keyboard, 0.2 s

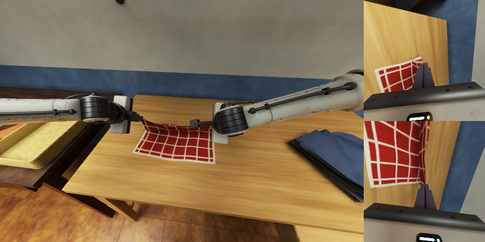R 140 374 388, 10 72 69, 10 -70 71, 2. L -199 374 431, 10 72 69, 9 -70 71, 2. Base. Head 0 42. Camera 1287, 0 67 74, 100 0 0

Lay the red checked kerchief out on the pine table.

R> a2 f9 s16 x2 L> a1 f9 s16 x2
